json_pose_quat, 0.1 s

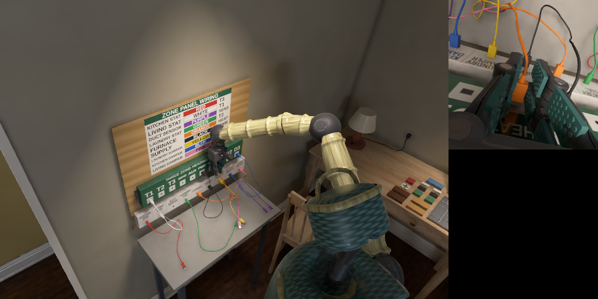R 845 53 268, 3 1 -100, -36 93 0, 15. Camera -235 454 1332, 72 -29 -63, -34 -94 5
{"arm": {"position": [0.845, 0.053, 0.268], "rotation": [0.016, -0.182, 0.983, 0.004], "gripper": 0.015}}

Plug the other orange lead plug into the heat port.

{"arm": {"position": [0.847, 0.053, 0.267], "rotation": [0.018, -0.182, 0.983, 0.004], "gripper": 0.000}}
